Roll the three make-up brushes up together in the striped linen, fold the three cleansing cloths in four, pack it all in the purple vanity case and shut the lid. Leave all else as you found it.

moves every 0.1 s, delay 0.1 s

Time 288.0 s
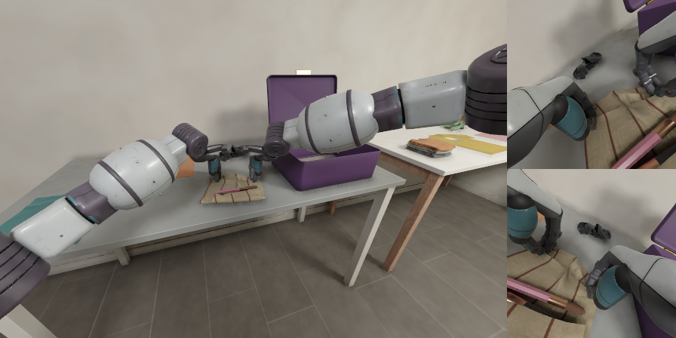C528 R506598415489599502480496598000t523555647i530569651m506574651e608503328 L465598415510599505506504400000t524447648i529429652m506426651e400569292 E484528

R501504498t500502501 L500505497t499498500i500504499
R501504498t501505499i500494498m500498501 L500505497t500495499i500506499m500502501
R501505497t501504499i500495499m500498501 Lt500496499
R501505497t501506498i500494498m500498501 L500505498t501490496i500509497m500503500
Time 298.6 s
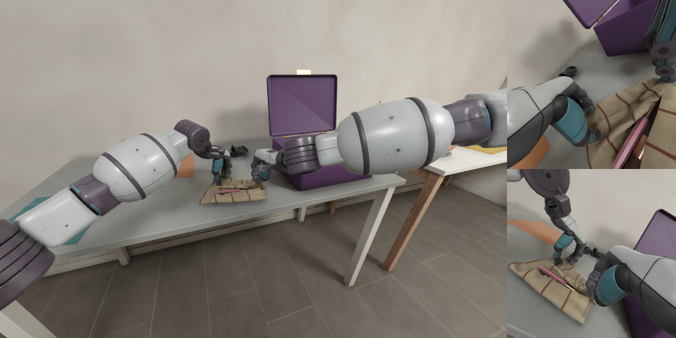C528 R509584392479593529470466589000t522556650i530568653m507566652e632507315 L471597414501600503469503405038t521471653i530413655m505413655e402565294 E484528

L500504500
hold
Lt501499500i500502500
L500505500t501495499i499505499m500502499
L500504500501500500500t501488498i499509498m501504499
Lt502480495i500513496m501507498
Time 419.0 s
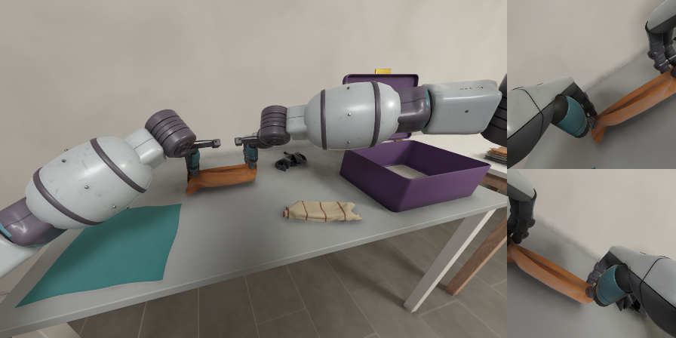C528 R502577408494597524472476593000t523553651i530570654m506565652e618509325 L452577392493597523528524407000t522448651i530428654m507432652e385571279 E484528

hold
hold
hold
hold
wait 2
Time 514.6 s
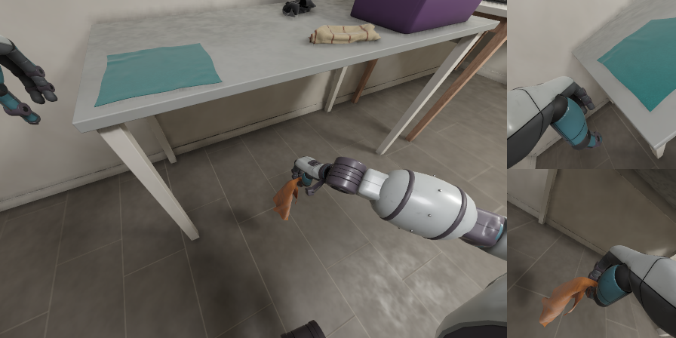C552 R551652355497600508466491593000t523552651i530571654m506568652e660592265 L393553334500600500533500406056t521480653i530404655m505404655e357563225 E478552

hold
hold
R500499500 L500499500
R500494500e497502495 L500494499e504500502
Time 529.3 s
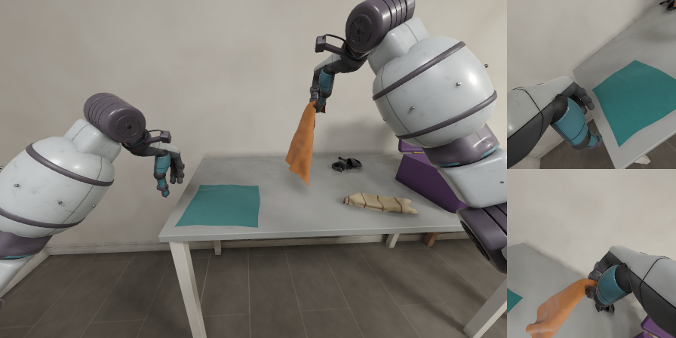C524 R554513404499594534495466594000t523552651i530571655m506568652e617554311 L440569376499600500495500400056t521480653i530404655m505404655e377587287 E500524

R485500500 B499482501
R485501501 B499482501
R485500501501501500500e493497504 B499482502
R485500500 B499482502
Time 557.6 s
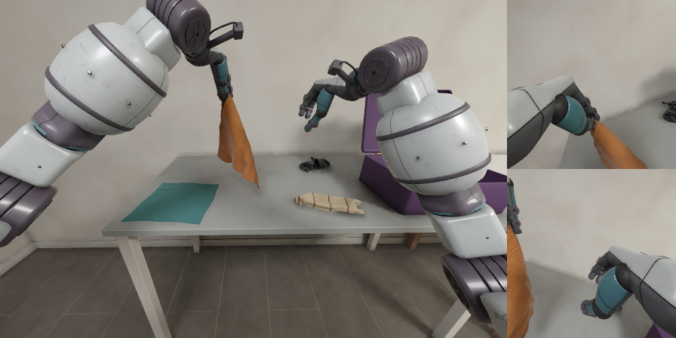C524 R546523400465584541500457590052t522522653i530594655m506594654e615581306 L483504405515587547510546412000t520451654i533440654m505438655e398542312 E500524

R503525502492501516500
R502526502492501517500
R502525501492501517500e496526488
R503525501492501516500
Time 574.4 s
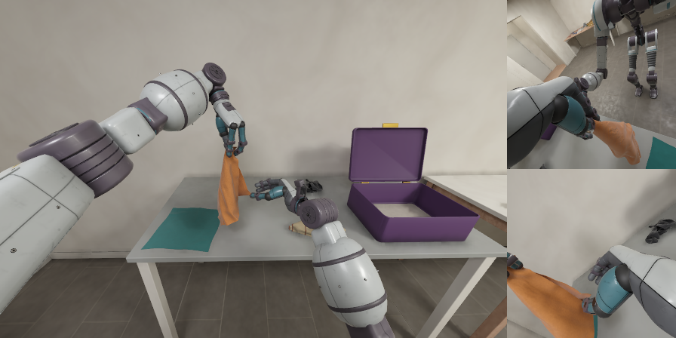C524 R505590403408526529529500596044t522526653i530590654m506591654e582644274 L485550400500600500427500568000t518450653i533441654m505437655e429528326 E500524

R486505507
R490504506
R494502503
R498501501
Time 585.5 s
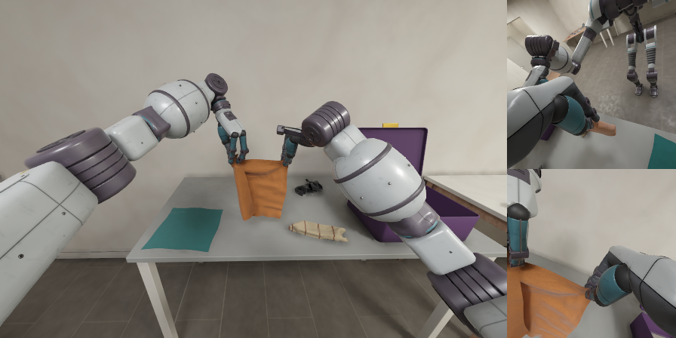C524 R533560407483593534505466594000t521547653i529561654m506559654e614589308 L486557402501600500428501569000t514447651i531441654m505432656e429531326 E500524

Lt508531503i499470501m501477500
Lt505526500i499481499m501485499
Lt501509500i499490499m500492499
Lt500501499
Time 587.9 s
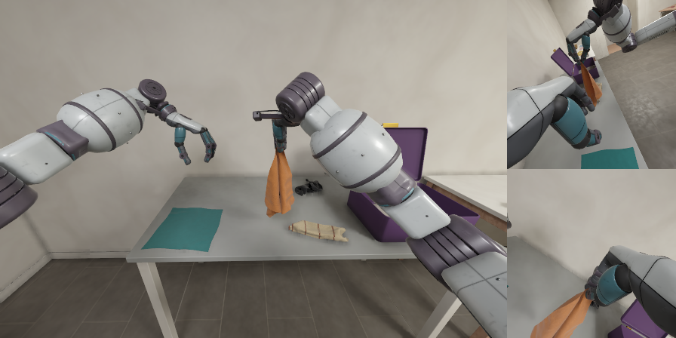C524 R527547408507594535496466594000t520548653i529561654m506559654e605573318 L453558403513597480402509480047t522475653i530409655m506408654e390539311 E500524

hold
hold
hold
hold
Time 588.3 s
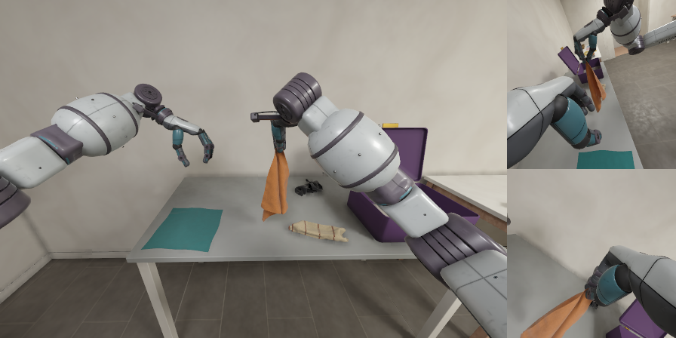C524 R526547408508593535495466594000t520548653i529561654m506559654e604573318 L452559403516596478404511475047t522475653i530409655m506408654e388540310 E500524

hold
R499500500 L499501500
R499500500499500499500
hold
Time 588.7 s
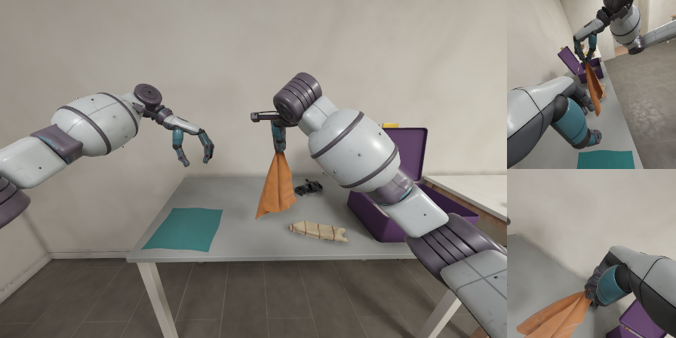C524 R526547408508593535495466594000t520548653i529561654m506559654e605573318 L452559403516596478404511475047t522475653i530409655m506408654e388540310 E500524

R499499500500500500500
hold
hold
hold
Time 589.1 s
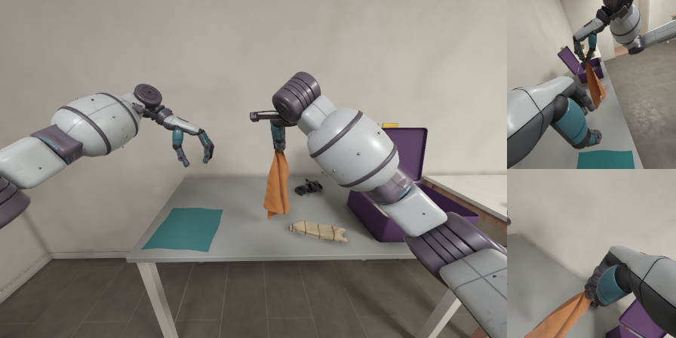C524 R526547408509594534495466594000t520548653i529561654m506559654e604572319 L452559403516596478404511475047t522475653i530409655m506408654e388540310 E500524

hold
R499499500500500498500 L495505501497493498500
R497498500500500496500 L491509502493487496500
R495498500500500494500 L488512503491485494500
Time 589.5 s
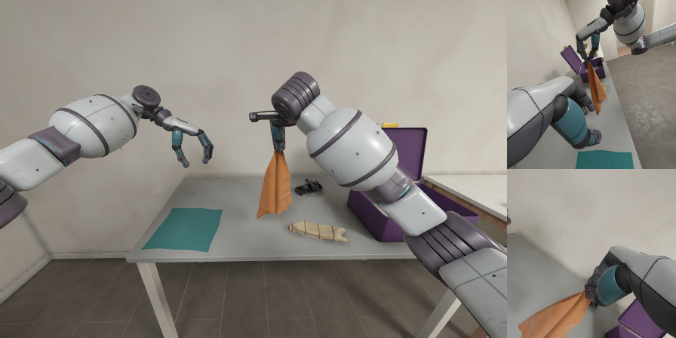C524 R526547408510593534494466594000t520548653i529561654m506559654e603572319 L451560403519595476406511468047t522475653i530409655m506408654e386541309 E500524

R494498500500500494500 L489513504492485493500
R496499500500500495500 L490514505492484494500
R497498500500500495500 L492514504491484494500e484510488
R497498500500500495500 L493514504491485494500
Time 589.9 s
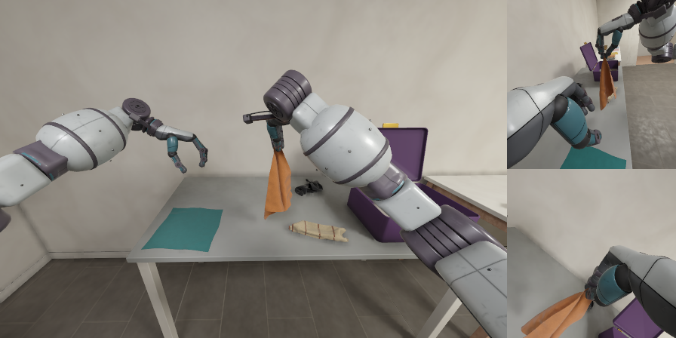C524 R525546408518592535492466594000t520548653i529561654m506559654e602569320 L448565405534589470417514447047t522475653i530409655m506408654e381547305 E500524

R496498500500500495500 L492515504492485494500
R496498501500500495500e497490503 L492516504492484494500
R496498501500500494500 L493516504492484494500
R497498500500500494500 L494516504492484494500
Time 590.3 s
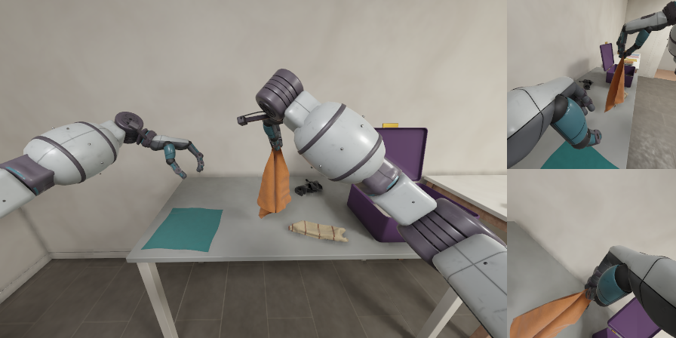C524 R523545408525590535489467594000t520548653i529561654m506559654e600566322 L445571406548582469432512428047t522475653i530409655m506408654e375551300 E500524

R496499500500500495500 L496517503492485494500
R496499500500500495500 L496517503492485495500
R496499500500500495500 L498516503492485494500
R496499500500500495500 L499517503493486491500e487511485
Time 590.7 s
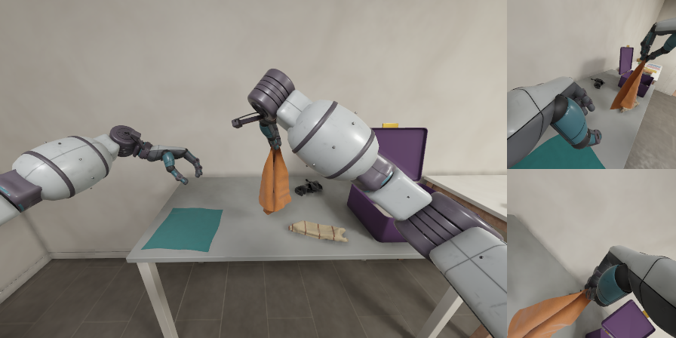C524 R522544408532588535486468594000t520548653i529561654m506559654e599563323 L444578408561574471451507413047t522475653i530409655m506408654e369556294 E500524

R496499500500500495500 L501517502494487488500
R496499501500500495500 L504518502495487487500
R496499501500500495500 L509519502496487487500
R497500500500500495500 L513520502496488487500
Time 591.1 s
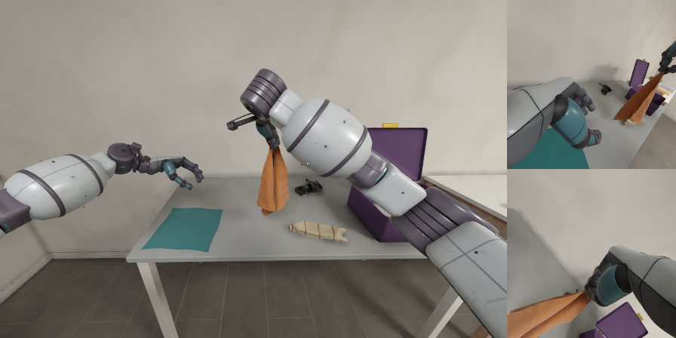C524 R521544409538586535484469594000t520548653i529561654m506559654e597561324 L446584409577560479470506405047t522475653i530409655m506408654e365562288 E500524

R497499500500500495500 L515520502496488486500
R496499500500500495500 L518520502496488486500
R496500500500500495500 L519521501496488486500
R496501500500500495500 L519519501496489488500e499517492
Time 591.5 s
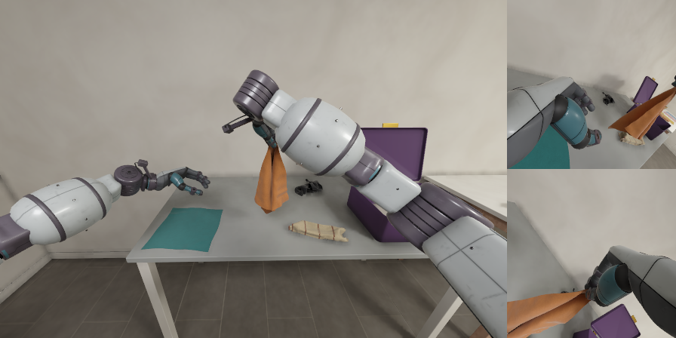C524 R519543408544582535482470594000t520548653i529561654m506559654e594558325 L453592411590543491488504401047t522475653i530409655m506408654e362571283 E500524

R497500500500500496500 L517517501497490489500e500514494
R498500500500500497500 L514512501498492492500e501512496
R499500500500500497500 L511511500498494494500e502511498
L506505500
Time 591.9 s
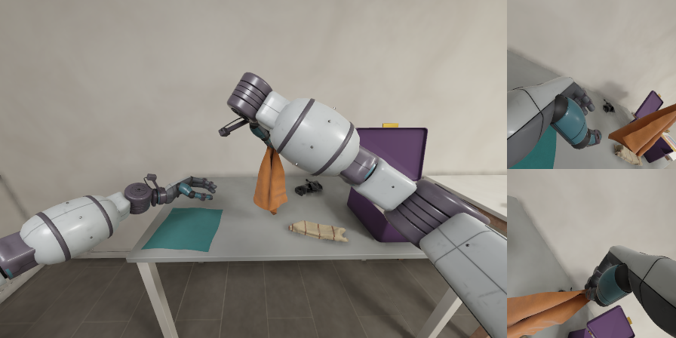C524 R519544408549580535480471594000t520548653i529561654m506559654e593557325 L460598412596529502502501400047t522475653i530409655m506408654e363578280 E500524

hold
hold
hold
hold
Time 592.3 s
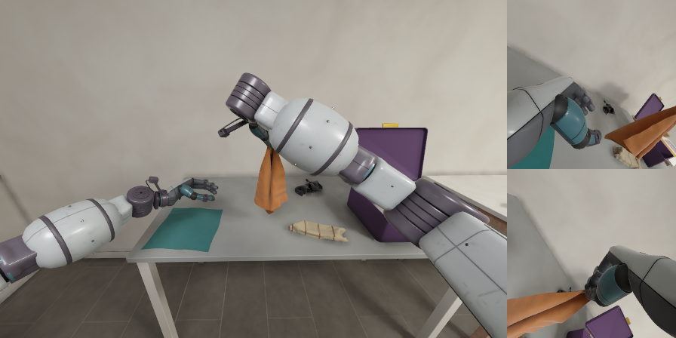C524 R518543408550579536480471593000t520548653i529561654m506559654e593556326 L461599412596528503503500400047t522475653i530409655m506408654e363579280 E500524

L501500500
R501500500
L501499500
hold
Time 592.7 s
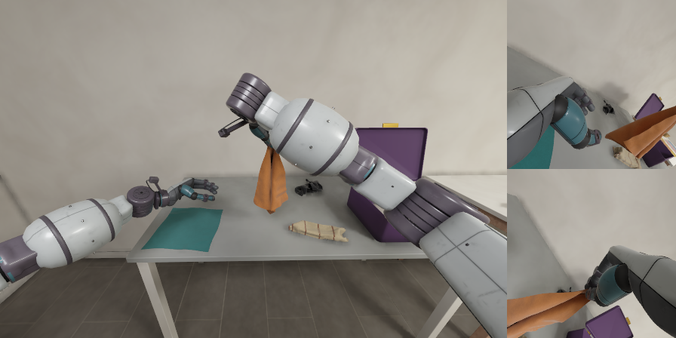C524 R519543408549579535480471593000t520548653i529561654m506559654e593557325 L461599412596528503503500400047t522475653i530409655m506408654e363579280 E500524

hold
hold
hold
hold
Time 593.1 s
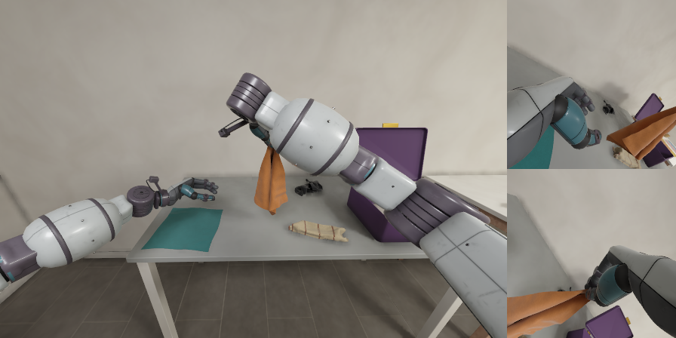C524 R519543408549579535480471593000t520548653i529561654m506559654e593557325 L461599412596528503503500400047t522475653i530409655m506408654e363579280 E500524

hold
hold
hold
hold
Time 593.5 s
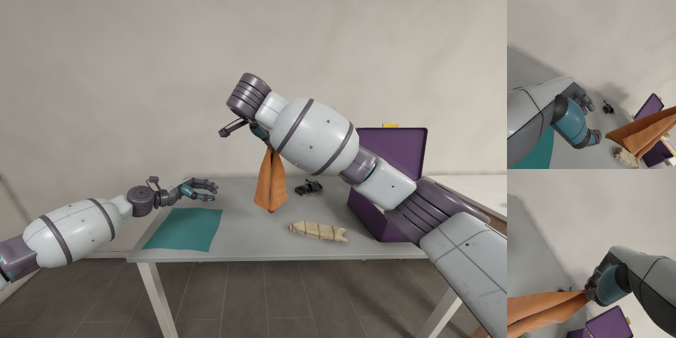C524 R519543408549579535480471593000t520548653i529561654m506559654e593557325 L461599412596528503503500400047t522475653i530409655m506408654e363579280 E500524

hold
hold
hold
hold
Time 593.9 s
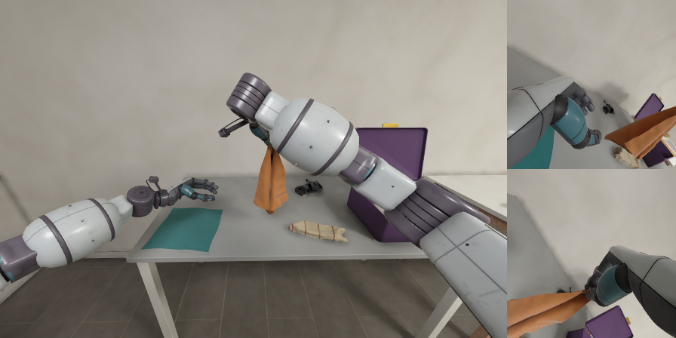C524 R519543408549579535480471593000t520548653i529561654m506559654e593557325 L461599412596528503503500400047t522475653i530409655m506408654e363579280 E500524

hold
hold
hold
hold
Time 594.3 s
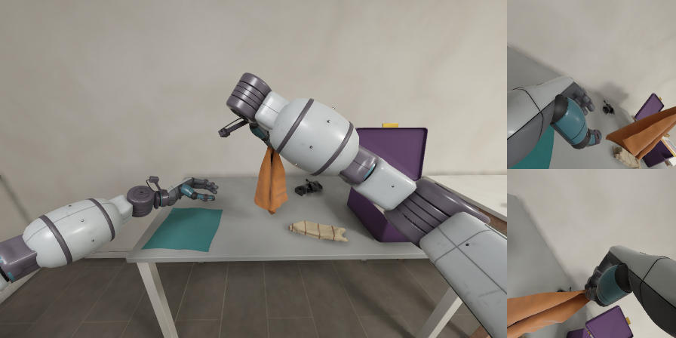C524 R519543408549579535480471593000t520548653i529561654m506559654e593557325 L461599412596528503503500400047t522475653i530409655m506408654e363579280 E500524

hold
hold
hold
hold
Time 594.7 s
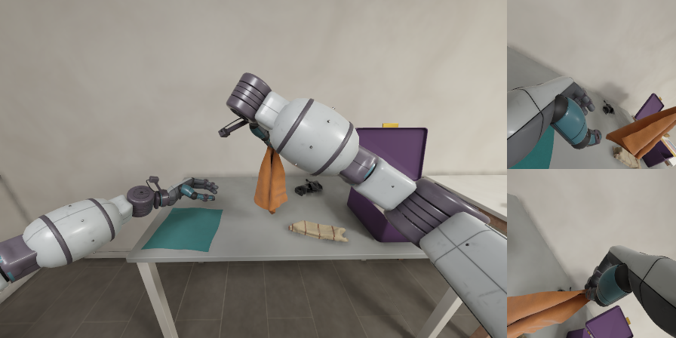C524 R519543408549579535480471593000t520548653i529561654m506559654e593557325 L461599412596528503503500400047t522475653i530409655m506408654e363579280 E500524

hold
hold
hold
hold
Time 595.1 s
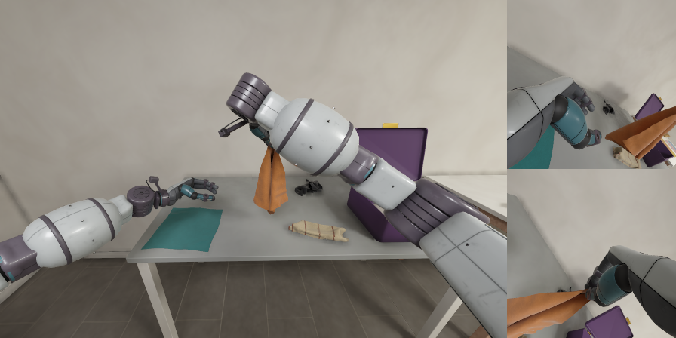C524 R519543408549579535480471593000t520548653i529561654m506559654e593557325 L461599412596528503503500400047t522475653i530409655m506408654e363579280 E500524

hold
hold
hold
hold
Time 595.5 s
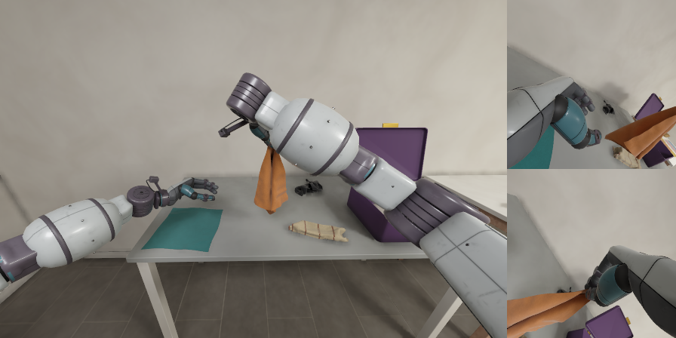C524 R519543408549579535480471593000t520548653i529561654m506559654e593557325 L461599412596528503503500400047t522475653i530409655m506408654e363579280 E500524

hold
hold
hold
hold
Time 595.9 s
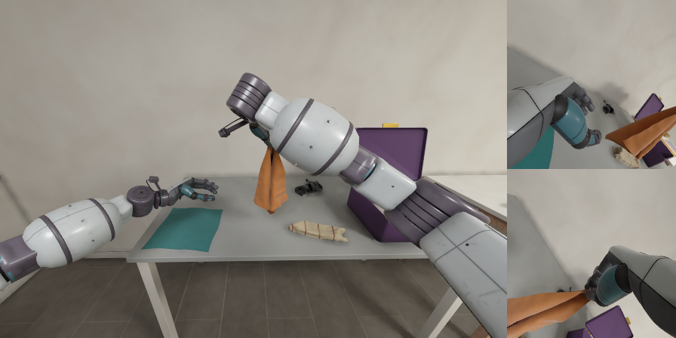C524 R519543408549579535480471593000t520548653i529561654m506559654e593557325 L461599412596528503503500400047t522475653i530409655m506408654e363579280 E500524

hold
hold
hold
hold
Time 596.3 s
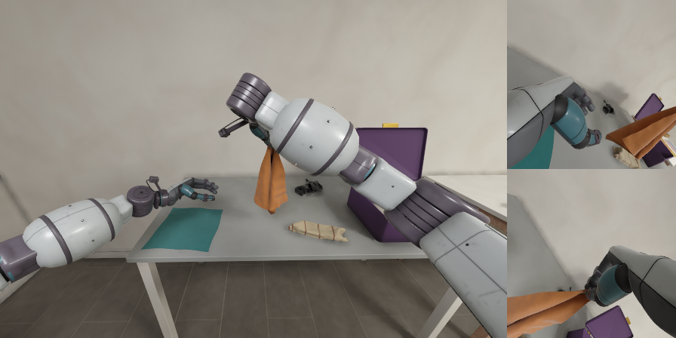C524 R519543408549579535480471593000t520548653i529561654m506559654e593557325 L461599412596528503503500400047t522475653i530409655m506408654e363579280 E500524

hold
R500500500500498500500 L506500499500502499500
R500500500500495500500 L512501498499504498500t500496500i500503500m500501500
R501500500500492500500 L519501497499506497500t500499500i500501500
R502500499500491500500 L523500496499507496500t500497500i500502500
R501500499500490500500e516502494 L525501495499508496500t500501500i500499500m500501500
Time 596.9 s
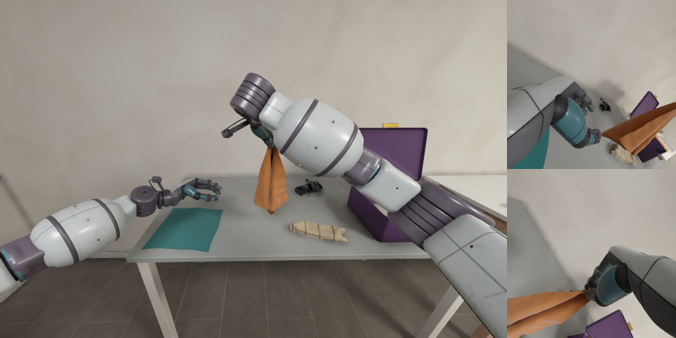C524 R519543409547579539474471592000t520548653i529561654m506559654e595558325 L466599411597525498498500400043t522473653i530410655m506409654e366582282 E500524

R501500499500489500500 L524500495500507496500e518520509
R501500499500489500500 L525500495500507496500
R501501499499489500500 L525502495499508496500
R502500499500489501500 L524500496499508496500
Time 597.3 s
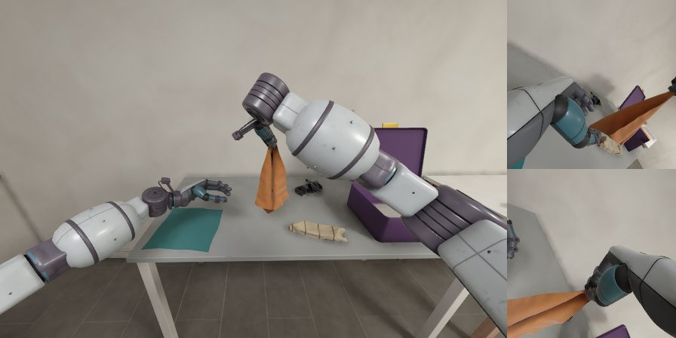C524 R519544409541579545460471587000t520548653i529561654m506559654e602559322 L476599408597520487487499401044t522474653i530410655m506410654e373589286 E500524

R501499499500489501500 L525501496499508496500
R502500500500490500500 L526501496499508496500
R501499500500490500500 L525500496499507496500e523517510
R501501499500490500500 L522500496499507496500
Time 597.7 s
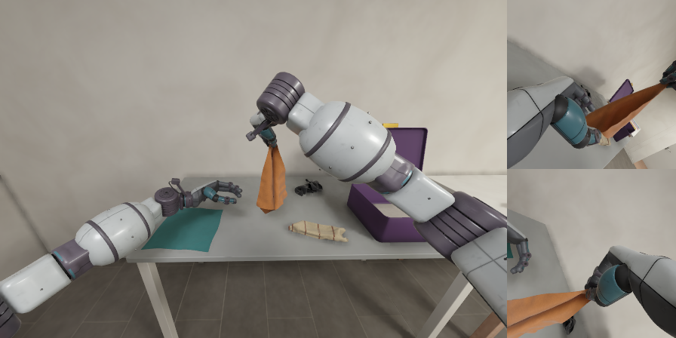C524 R519543408533579551447471580000t519548653i529560654m506559654e607561320 L487599406596514476475499403044t522474653i530410655m506410654e381594291 E500524

R501500499500491500500 L519501496500506497500
R501500500500493500500 L515500497500505498500
R501499500500495501500 L511500498500503498500
L506499499
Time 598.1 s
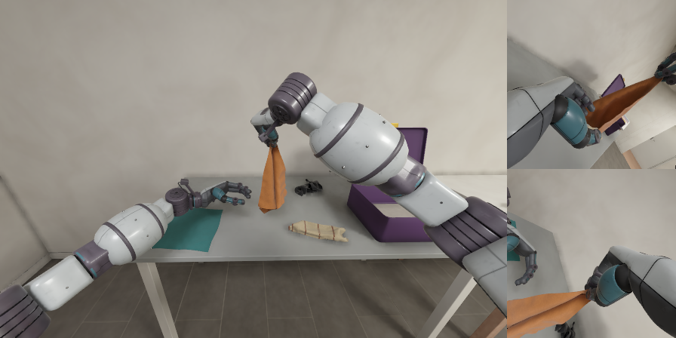C524 R519544408527579555437471573000t519547653i529560654m506559654e611563318 L495599404594510467467500406044t522474653i530410655m506410654e388599294 E500524

L502500499
hold
hold
hold
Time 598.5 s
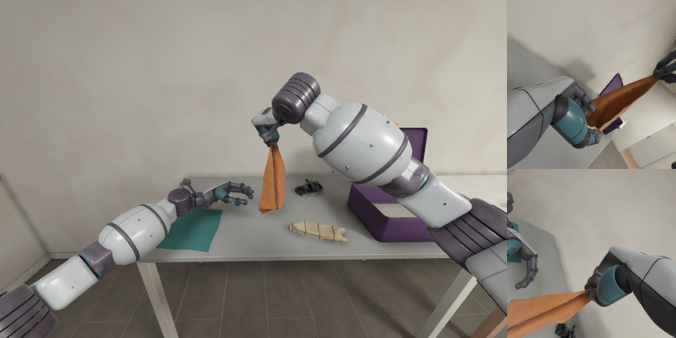C524 R519543408525580555436471571000t519547653i529560654m506559654e612563317 L497599404594508466466500406044t522474653i530410655m506410654e390600294 E500524

hold
hold
hold
hold
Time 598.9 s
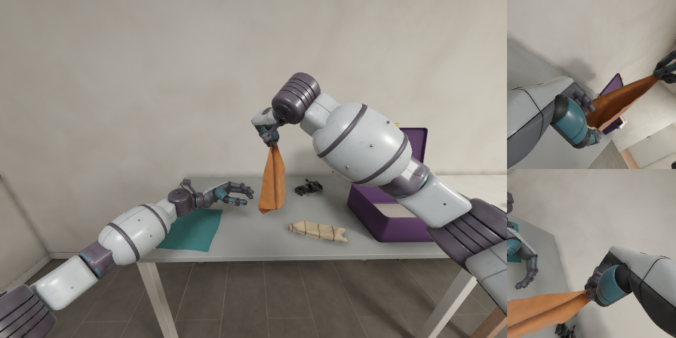C524 R519543408525580555436471571000t519547653i529560654m506559654e612563317 L497599404594508466466500406044t522474653i530410655m506410654e389600294 E500524

hold
hold
hold
hold
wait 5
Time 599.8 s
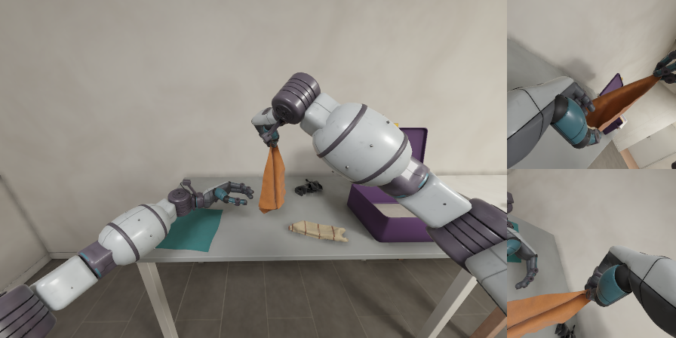C524 R519543408525580555436471571000t519547653i529560654m506559654e612563317 L497599404594508466466500406044t522474653i530410655m506410654e389600294 E500524

hold
hold
hold
L504501498499498500500
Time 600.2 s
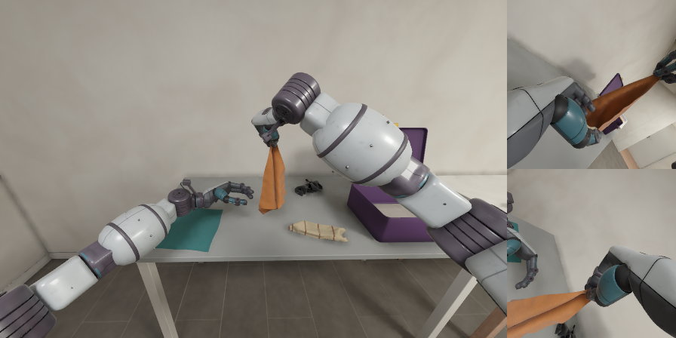C524 R519543408525580555436471571000t519547653i529560654m506559654e612563317 L497599404594508466466500406044t522474653i530410655m506410654e389600294 E500524

L510502494499495499500
L515502490500492498500
L518502489500491498500
L521501490499492498500
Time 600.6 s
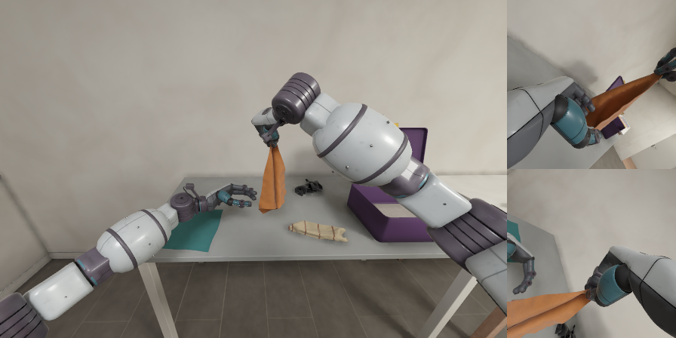C524 R519544408525580555436471571000t519547653i529560654m506559654e612563317 L502599402596507474474500403044t522474653i530410655m506410654e388602292 E500524

L522502492499495499500e498502498
L520502495500497499500e502499502
L517501497e504499504
L514501497500500500500e505500503
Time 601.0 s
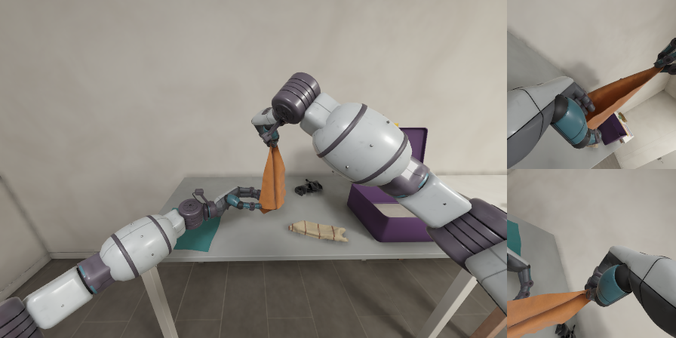C524 R519543408525580555436471571000t519547653i529560654m506559654e612563317 L510600399598505481481500402044t522474653i530410655m506410654e387603290 E500524

L510502498e504501503
L505499500e502500502
hold
hold
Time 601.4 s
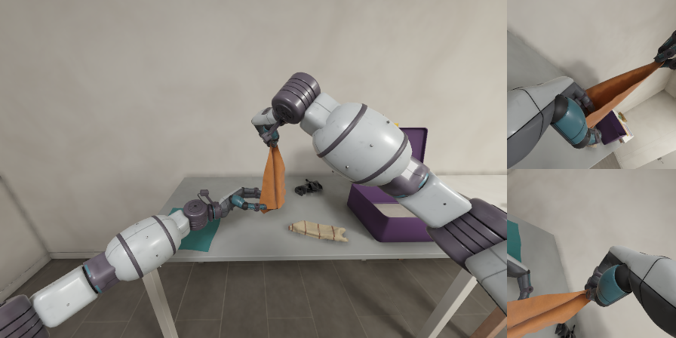C524 R519543408525580555436471571000t519547653i529560654m506559654e612563317 L514600398598505480480500402044t522474653i530410655m506410654e388603291 E500524

hold
hold
hold
hold
L500501499t500499500i500502500m500501500
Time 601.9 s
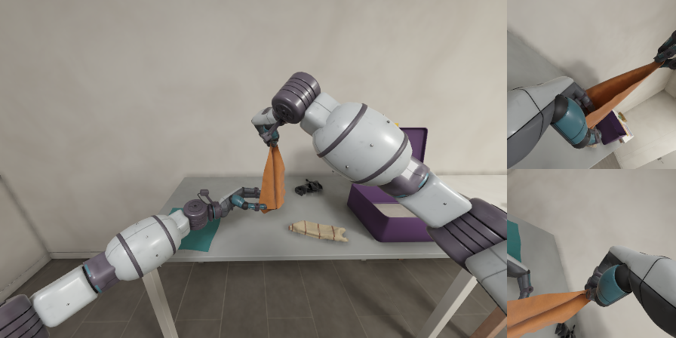C524 R519543408525580555436471571000t519547653i529560654m506559654e612563317 L514600398598505480480500402044t522474653i530410655m506410654e388603291 E500524

Lt500496500i500505500m500505500
L500500500i500505500
Lt500496500i500505500m500505500
Lt500497500i500505500m500505500
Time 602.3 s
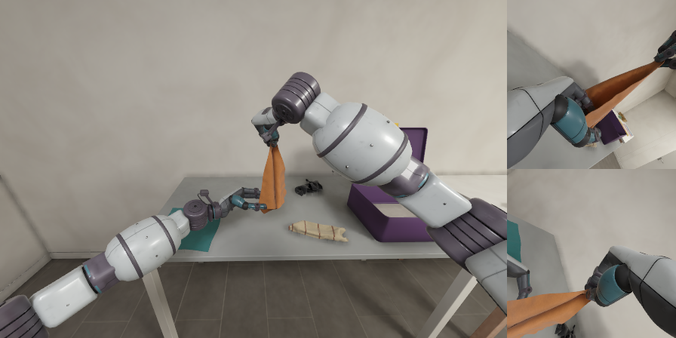C524 R519543408525580555436471571000t519547653i529560654m506559654e612563317 L514600398598505480480500402036t522471653i530414655m506414654e388603291 E500524

Lt500497500i500505500m500505500
Lt500497500i500505500m500505500
Lt499497500i500505500m500505500
Lt499496500i500505500m500505500
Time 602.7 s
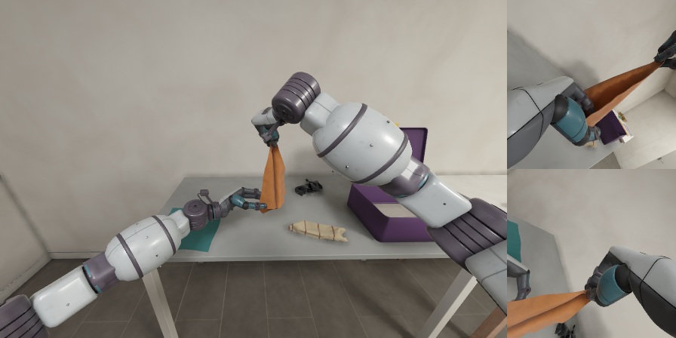C524 R519543408525580555436471571000t519547653i529560654m506559654e612563317 L514600398598505480480500402027t522467653i530420655m506420654e388603291 E500524

Lt500496500i500505500m500505500
Lt500496500i500506500m500505500
Lt500496500i500506500m500505500
Lt500496500i500506500m500505500
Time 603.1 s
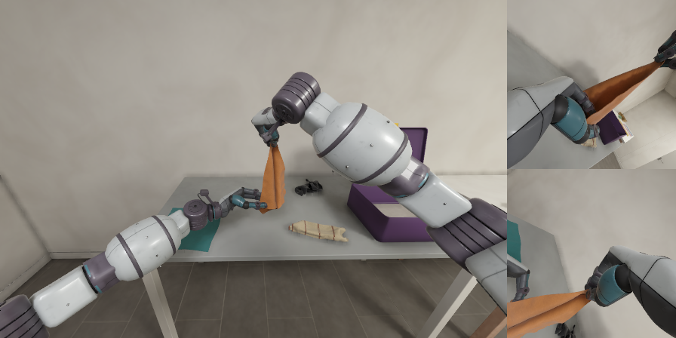C524 R519543408525580555436471571000t519547653i529560654m506559654e612563317 L514600398598505480480500402016t521463653i530427655m506427654e388603291 E500524

Lt500496500i500506500m500505500
Lt500496500i500506500m500505500
Lt500496500i500506499m500505500
Lt500496500i500506499m500505500
